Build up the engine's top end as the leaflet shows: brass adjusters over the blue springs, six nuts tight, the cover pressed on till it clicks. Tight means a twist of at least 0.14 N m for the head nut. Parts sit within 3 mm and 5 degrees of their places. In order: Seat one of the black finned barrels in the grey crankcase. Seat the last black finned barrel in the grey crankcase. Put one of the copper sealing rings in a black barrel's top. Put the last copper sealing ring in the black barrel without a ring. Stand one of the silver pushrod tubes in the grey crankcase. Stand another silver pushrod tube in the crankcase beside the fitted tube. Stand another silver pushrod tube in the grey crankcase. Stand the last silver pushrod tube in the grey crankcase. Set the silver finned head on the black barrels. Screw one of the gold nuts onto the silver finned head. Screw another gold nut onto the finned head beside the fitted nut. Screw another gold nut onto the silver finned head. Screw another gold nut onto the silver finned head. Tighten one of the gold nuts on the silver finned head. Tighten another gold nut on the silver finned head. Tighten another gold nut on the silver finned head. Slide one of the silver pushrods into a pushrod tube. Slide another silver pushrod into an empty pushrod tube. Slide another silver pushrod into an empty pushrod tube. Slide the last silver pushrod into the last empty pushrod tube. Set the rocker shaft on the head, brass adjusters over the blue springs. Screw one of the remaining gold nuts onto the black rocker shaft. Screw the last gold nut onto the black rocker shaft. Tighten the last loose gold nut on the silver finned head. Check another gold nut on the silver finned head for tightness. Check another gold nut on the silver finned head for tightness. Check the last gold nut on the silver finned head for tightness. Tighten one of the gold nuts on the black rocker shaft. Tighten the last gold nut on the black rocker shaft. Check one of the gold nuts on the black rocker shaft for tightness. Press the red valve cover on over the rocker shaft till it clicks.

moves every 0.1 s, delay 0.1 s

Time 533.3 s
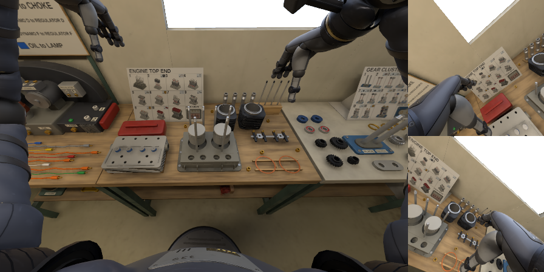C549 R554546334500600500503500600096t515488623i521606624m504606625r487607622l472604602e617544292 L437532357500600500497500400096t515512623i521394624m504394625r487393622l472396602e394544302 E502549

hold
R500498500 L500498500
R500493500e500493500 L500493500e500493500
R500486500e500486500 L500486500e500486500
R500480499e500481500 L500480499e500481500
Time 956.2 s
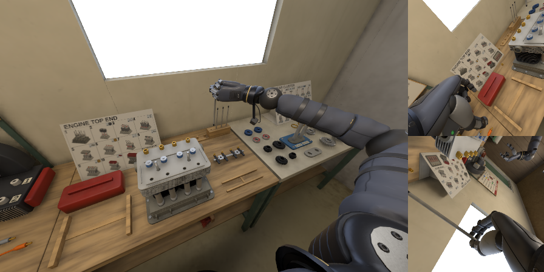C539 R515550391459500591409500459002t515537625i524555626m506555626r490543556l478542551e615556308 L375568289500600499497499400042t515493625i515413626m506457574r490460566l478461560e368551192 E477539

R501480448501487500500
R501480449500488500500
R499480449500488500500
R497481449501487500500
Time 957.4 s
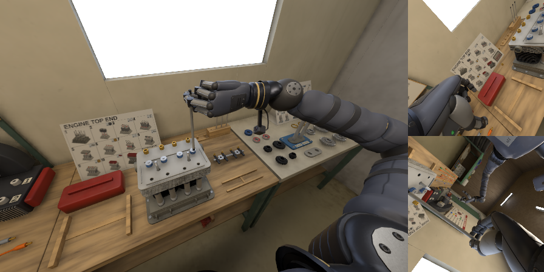C539 R491535332417500555445500417002t515537625i523555626m506555626r490543556l478542551e619554303 L375568288500600499497499400042t515493625i515413626m506457574r490460566l478461560e368551192 E477539

R456502471500487500500
R456505471500487500500
R456511475500488500500
R459517481500489500500m500493497
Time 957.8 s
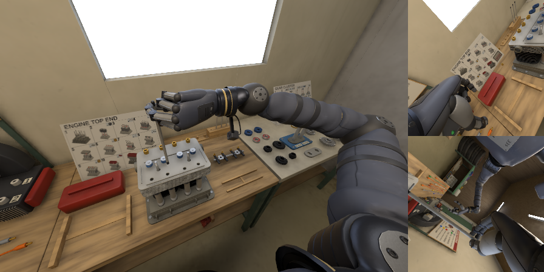C539 R472537319408500539461500408002t515537625i523555626m506555626r490543556l478542551e604553319 L375568289500600499497499400042t515493625i515413626m506457574r490460566l478461560e368551192 E477539

R470521489500492500500
R483521496500495501500
R494513499
hold
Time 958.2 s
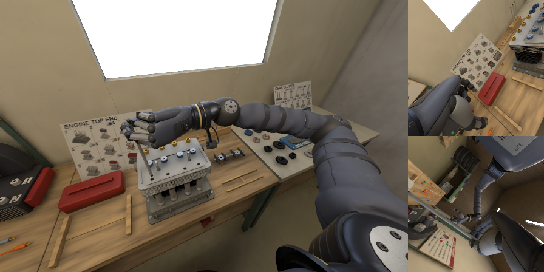C539 R460545314404500529471500404003t515537625i523555626m506555626r490543556l478542551e591558328 L375568288500600499497499400042t515493625i515413626m506457574r490460566l478461560e368551192 E477539

R501500500
hold
hold
hold
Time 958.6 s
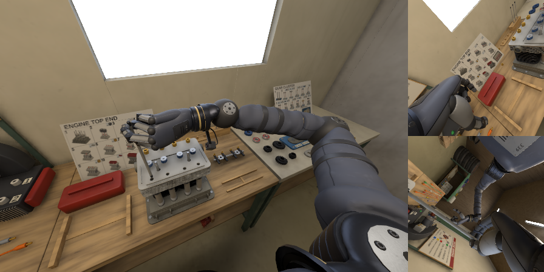C539 R460546314404499529471500404003t515537625i523555626m506555626r490543556l478542551e590559328 L375568289500600499497499400042t515493625i515413626m506457574r490460566l478461560e368551192 E477539

hold
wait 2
R499505499500500501500
R499511499501500503500
R500514500
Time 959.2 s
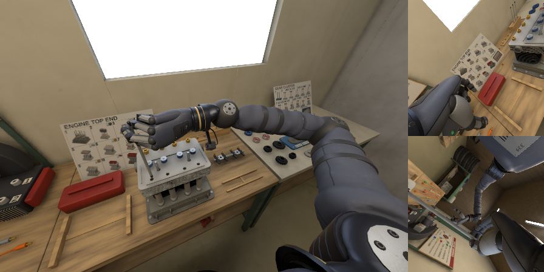C539 R460546314404499529471500404003t515537625i523555626m506555626r490543556l478542551e590560328 L375568289500600499497499400042t515493625i515413626m506457574r490460566l478461560e368551192 E477539

R501513500
R500514499
R500516499
R500520500
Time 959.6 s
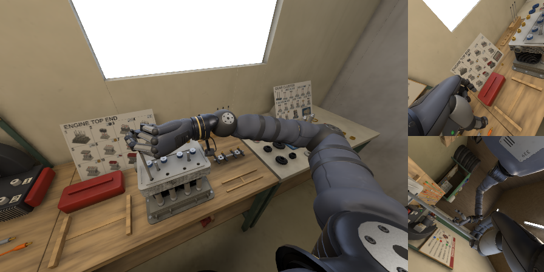C539 R460552314404497529471500404003t515537625i523555626m506555626r490543556l478542551e590566328 L375568288500600499497499400042t515493625i515413626m506457574r490460566l478461560e368551192 E477539

R500525500
R500530500499502499500
R500533499499504499500
R500536499500505499500
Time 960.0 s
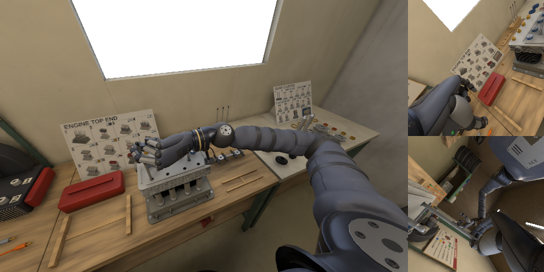C539 R460563314405497530470499405003t515537625i523555626m506555626r490543556l478542551e591573326 L375568288500600499497499400042t515493625i515413626m506457574r490460566l478461560e368551192 E477539

R500538499500505498500
R500538500500505498500
R501536500500505498500
R501529499
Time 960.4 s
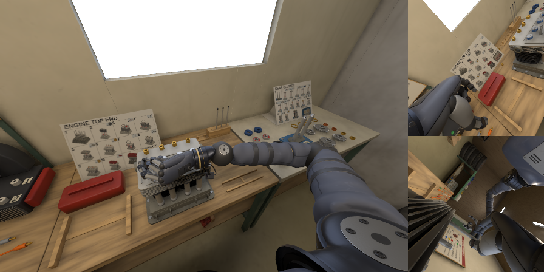C539 R460579314407499537463500407003t515537625i523555626m506555626r490543556l478542551e592580323 L375568289500600499497499400042t515493625i515413626m506457574r490460566l478461560e368551192 E477539

R500522499500502499500
R500518500
R500515500
R500509500
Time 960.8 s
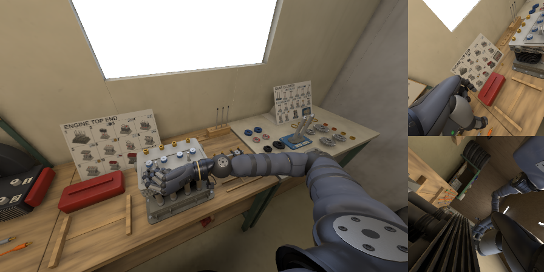C539 R460590314408500540460501408003t515537625i523555626m506555626r490543556l478542551e593587320 L375568289500600499497499400042t515493625i515413626m506457574r490460566l478461560e368551192 E477539

hold
hold
hold
Rt500510497i499494498m500495498
Rt500503499i500498499m500499499
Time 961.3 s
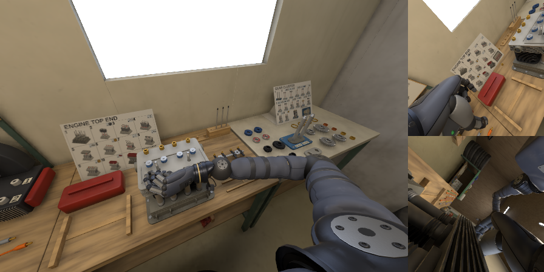C539 R460592314408501540460501408003t515537625i523555626m506555626r490543556l478542551e593589319 L375568289500600499497499400042t515493625i515413626m506457574r490460566l478461560e368551192 E477539

Rt500499500i500501500m500501500
Rt500498500i500502500m500502500
Rt500497500i500504500m500503500
Rt500496500i500505500m500505500r500500501
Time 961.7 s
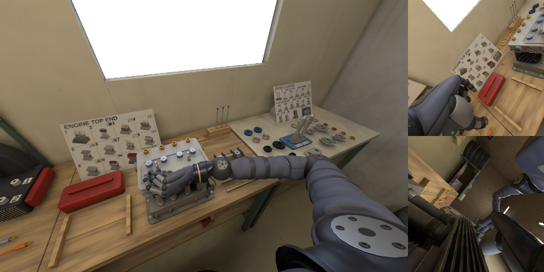C539 R460592314408501540460501408006t515535625i523556626m507556626r490543556l478542551e593589319 L375568289500600499497499400042t515493625i515413626m506457574r490460566l478461560e368551192 E477539

Ri500507500m500506500r500499502l500499501
Ri500506500m500504500r500498503l501498505
Ri501505500m500501499r500498507l500498504
Rr500499504l501498506
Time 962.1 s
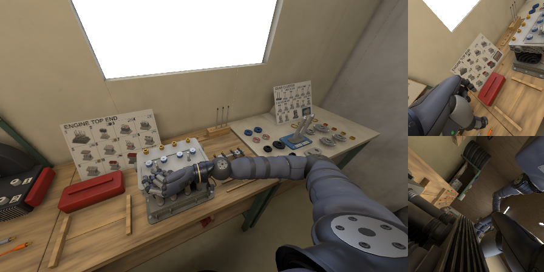C539 R460592314408501540460501408016t514531625i523562625m507563626r490542558l478541552e593589319 L375568289500600499497499400042t515493625i515413626m506457574r490460566l478461560e368551192 E477539

Rt500496500i501505500m500504500r500499505
Ri500506500r500499503l500500504
Rr500499503l500500502
hold
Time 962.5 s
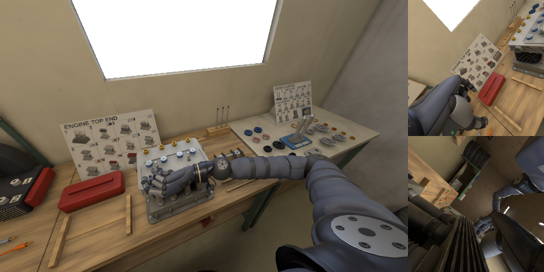C539 R460592314408501540460501408023t514528625i524567625m507565626r490540564l479539559e593589319 L375568289500600499497499400042t515493625i515413626m506457574r490460566l479461560e368551192 E477539

Rr500500501
hold
Ri501499501
hold
Ri500498500
hold
Ri500498500
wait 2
R500493500
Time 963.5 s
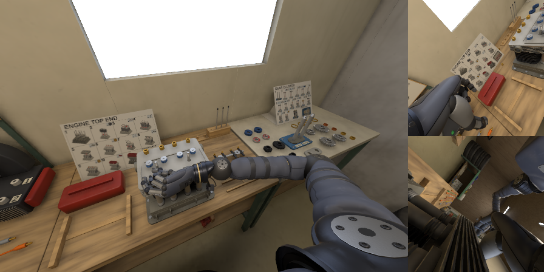C539 R460592314408501540460501408025t514527625i524567626m507566626r490540566l479539560e593589319 L375568289500600499497499400042t515493625i515413626m506457574r490460566l479461560e368551192 E477539

R500482500i500499499
R501467502500501500500
R503455505500502501500
R508454513500505501500
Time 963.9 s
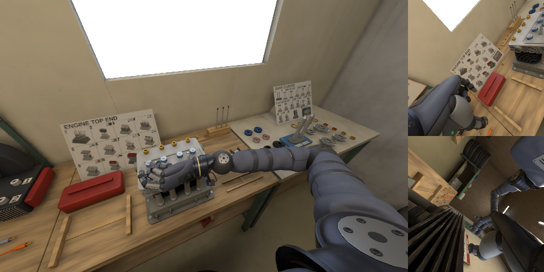C539 R460582315409500541459501409024t514527625i524566625m507566626r490540566l479539560e593581322 L375568288500600499497499400042t515493625i515413626m506457574r490460566l479461560e368551192 E477539

R514460524500509500500
R519472535500511500500
R523486542500512500500
R525495546500512500500t501499500i500501501m500501500
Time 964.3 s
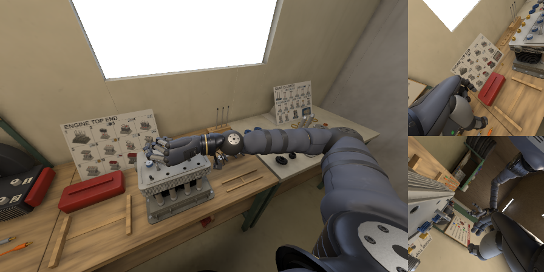C539 R467567327415500553447500415024t514527625i524566625m507566626r490540566l479539560e598565323 L375568289500600499497499400042t515493625i515413626m506457574r490460566l479461560e368551192 E477539

R526499547500512500500
R525501547500512500500
R525501546500512500500
R525500547500513501500
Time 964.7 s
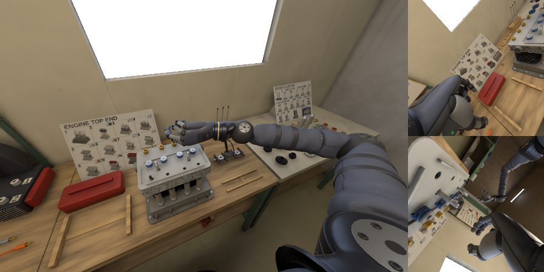C539 R478567348426501567433500426026t515526625i524567626m507567626r490540566l479539560e606565316 L375568289500600499497499400042t515493625i515413626m506457574r490460566l479461560e368551192 E477539

R525500547500513501500t500501500m500499500
R525500547500513500500t500500499m500500499
R524500546500512500500
R524500546500512500500
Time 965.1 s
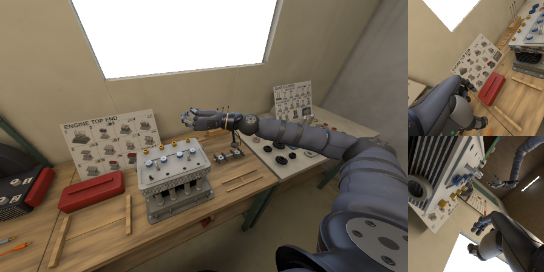C539 R489566369440500580420500440025t515527624i524567626m507567625r490540566l479539560e610566313 L375568288500600499497499400042t515493625i515413626m506457574r490460566l479461560e368551192 E477539

R525501547500513500500
R525504547501513500500
R524509546501512500500
R523517544500512500500
